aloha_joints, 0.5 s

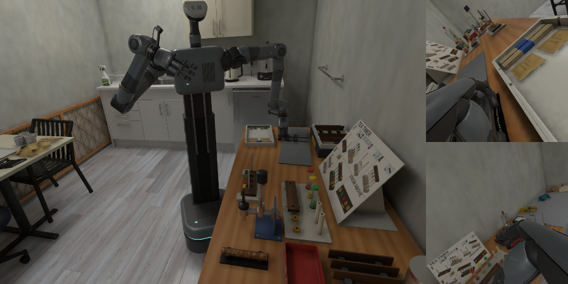R joints 31 47 2 132 77 -77 75, 513 -101 548, -6 83 -55, 100 6 -2, 96, tips 17 -13 122, 29 106 123, 6 107 125, -18 107 121. L joints -41 96 -52 105 71 38 -14, 122 510 2, 5 2 -100, -93 37 -4, 26, tips 17 -17 107, 27 -75 109, 6 -44 75, -13 -41 66. Torso joints 779. Base. Camera 1488 -211 662, -90 17 -41, 21 98 -6
[-0.716, 1.673, -0.910, 1.831, 1.244, 0.668, -0.237, 0.27, 0.017, -0.017, 0.107, 0.027, -0.075, 0.109, 0.006, -0.044, 0.075, -0.013, -0.041, 0.066, 0.547, 0.823, 0.041, 2.312, 1.340, -1.348, 1.311, 1.00, 0.017, -0.013, 0.122, 0.029, 0.106, 0.123, 0.006, 0.107, 0.125, -0.018, 0.107, 0.121, 0.779, 0.000, 0.000, 0.000]

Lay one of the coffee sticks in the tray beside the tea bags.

[-0.656, 1.679, -0.811, 1.952, 1.436, 0.499, -0.393, 0.27, 0.017, -0.017, 0.108, 0.027, -0.075, 0.109, 0.006, -0.044, 0.075, -0.013, -0.041, 0.067, 0.549, 0.823, 0.039, 2.310, 1.339, -1.347, 1.311, 1.00, 0.017, -0.013, 0.122, 0.029, 0.106, 0.124, 0.006, 0.107, 0.125, -0.018, 0.107, 0.121, 0.779, 0.000, 0.000, 0.000]
